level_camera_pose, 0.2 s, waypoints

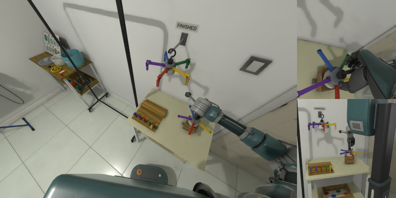R 333 594 313, 0 100 -1, 89 1 46, 50, tips 15 15 125, 21 79 126, 4 79 126, -12 80 122, -28 82 109. Base. Camera 788, 0 80 60, 100 0 0
R583649328500600499589501546050t500500500i500500500m500500500r500500500l500500500 B500500500

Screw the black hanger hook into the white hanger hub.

R583643328500600499589501546051t500499500i500501500m500501499r500501500
